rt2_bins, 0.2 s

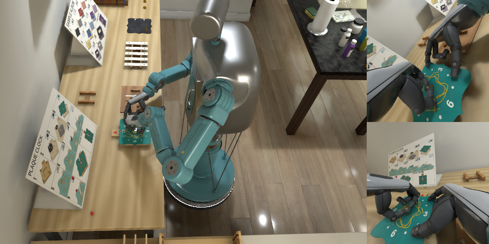R 394 65 36, 0 83 -55, 100 1 0, 51, tips 17 -1 124, 16 94 126, 5 35 76. L 392 127 27, 0 2 -100, -91 42 1, 6, tips 18 -31 106, 18 -62 108, 6 -44 71. Base. Camera 313 1066 1333, -9 -60 -79, -100 4 8

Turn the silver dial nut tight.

0 128 128 128 128 128 128 121 128 128 128 128 128 128 128 128 128 128 128 127 127 129 51 255 128 127 127 128 130 128 128 128 126 128 128 128
